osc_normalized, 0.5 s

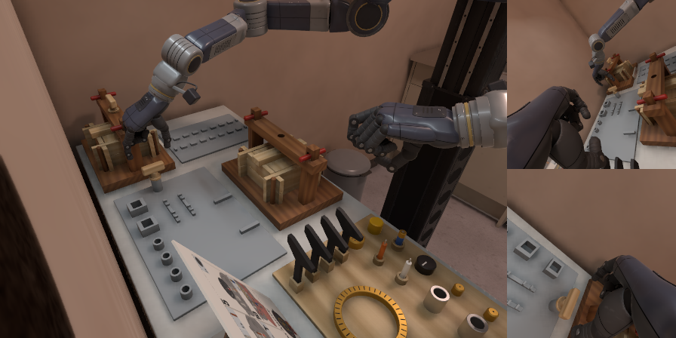R 682 -277 135, -1 -15 -99, 100 2 -1, 52, tips 15 1 124, 15 92 125, 7 43 74, -10 40 66, -21 39 59. L 424 133 257, 26 -39 -88, -48 74 -47, 17, tips 17 -25 107, 17 -70 107, 6 -43 74, -10 -40 66, -21 -39 60. Base. Camera 808 403 549, -43 -68 -59, -85 53 0

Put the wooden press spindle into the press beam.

[-0.006, -0.003, -0.124, 0.000, 0.000, 0.000, -0.01, 0.001, 0.020, 0.001, 0.001, 0.002, 0.000, -0.006, 0.000, -0.001, 0.001, 0.004, 0.009, 0.000, 0.000, 0.000, 0.000, 0.000, 0.000, 0.000, 0.000, 0.000, 0.63, 0.000, 0.000, 0.000, 0.000, 0.000, 0.000, 0.000, 0.000, 0.000, 0.000, 0.000, 0.000, 0.000, 0.000, 0.000, 0.000, 0.000, 0.000]
